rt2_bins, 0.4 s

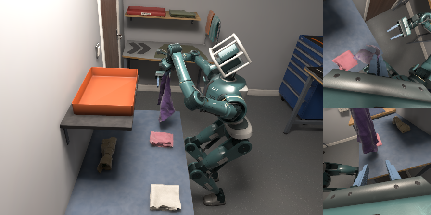R 442 -181 189, 7 86 -50, 100 -8 0, 48. L 428 37 400, 11 -44 -89, -70 -67 25, 3. Base. Camera 528 1342 1028, -5 -83 -56, -100 2 6

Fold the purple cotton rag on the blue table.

0 145 149 123 125 127 176 143 128 128 128 128 128 128 241 128 128 128
